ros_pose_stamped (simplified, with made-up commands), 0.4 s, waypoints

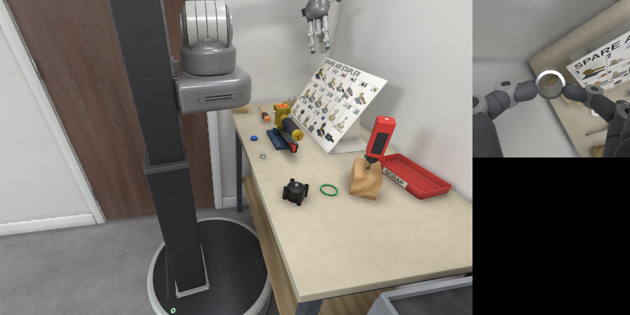R 660 364 1161, 42 -3 -91, -61 -75 -26, 31, tips 0 -29 159, 30 107 170, 0 25 160, -30 107 170. Base. Camera -55 -681 1295, 22 81 -54, 96 -27 -1
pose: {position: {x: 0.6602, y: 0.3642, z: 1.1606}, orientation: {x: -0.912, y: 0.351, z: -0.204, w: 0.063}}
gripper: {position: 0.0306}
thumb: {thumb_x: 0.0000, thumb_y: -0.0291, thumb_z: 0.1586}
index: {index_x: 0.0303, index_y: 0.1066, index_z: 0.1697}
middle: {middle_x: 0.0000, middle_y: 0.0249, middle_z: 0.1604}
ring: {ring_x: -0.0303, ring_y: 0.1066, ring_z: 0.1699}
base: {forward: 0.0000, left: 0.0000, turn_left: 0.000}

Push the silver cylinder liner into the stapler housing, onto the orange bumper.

pose: {position: {x: 0.5944, y: 0.2955, z: 1.1577}, orientation: {x: -0.918, y: 0.344, z: -0.196, w: 0.028}}
gripper: {position: 0.0156}
thumb: {thumb_x: 0.0000, thumb_y: -0.0101, thumb_z: 0.1481}
index: {index_x: 0.0303, index_y: 0.1049, index_z: 0.1709}
middle: {middle_x: 0.0000, middle_y: -0.0037, middle_z: 0.1434}
ring: {ring_x: -0.0303, ring_y: 0.1050, ring_z: 0.1710}
base: {forward: -0.0002, left: 0.0000, turn_left: 0.000}
